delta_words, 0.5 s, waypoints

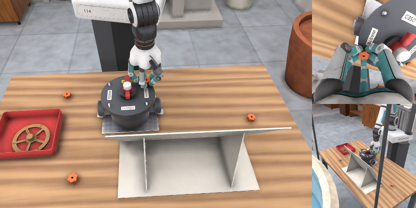R -30 600 619, 0 100 0, -87 0 50, 22, tips 0 -20 146, 19 -6 147, 12 15 146, -11 15 146, -19 -6 146. Camera 724, 1 76 65, 100 -1 0

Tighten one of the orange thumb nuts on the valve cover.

R up 5 ccw 13 open 9t500494499i506498499m503505500r496505500l495499499
